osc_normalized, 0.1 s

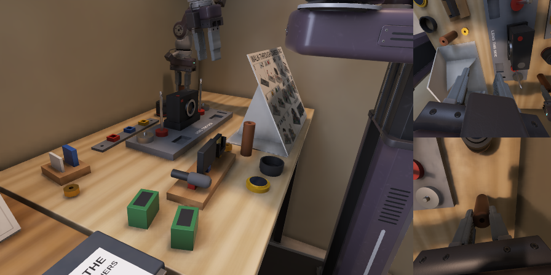R 562 -232 85, 0 0 -100, 100 0 0, 29. L 357 18 253, -17 -12 -98, 89 -45 -10, 48. Base. Camera 86 725 331, 32 -86 -40, -93 -37 5

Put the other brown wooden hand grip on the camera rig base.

[-0.001, 0.000, 0.018, 0.000, 0.000, 0.000, 1.00, -0.156, 0.055, 0.074, -0.095, 0.052, -0.148, -0.01, 0.000, 0.000, 0.000]
